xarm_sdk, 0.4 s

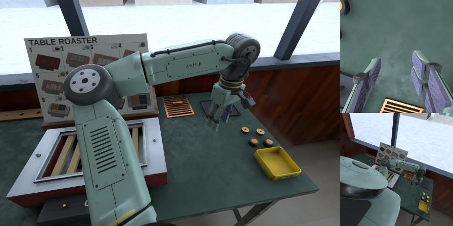R 591 -253 105, -1 0 -100, -37 93 1, 50. Base. Camera 239 -14 477, 75 -13 -65, -17 -99 0
arm.set_servo_cartesian([590.7, -252.7, 104.8, 179.6, -0.4, -158.1])
arm.set_gripper_position(353)
base.move(0.0, 0.0, 0.0)

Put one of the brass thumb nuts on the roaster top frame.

arm.set_servo_cartesian([606.5, -367.3, 82.5, 180.3, -0.3, -152.1])
base.move(0.1, 0.1, 0.0)
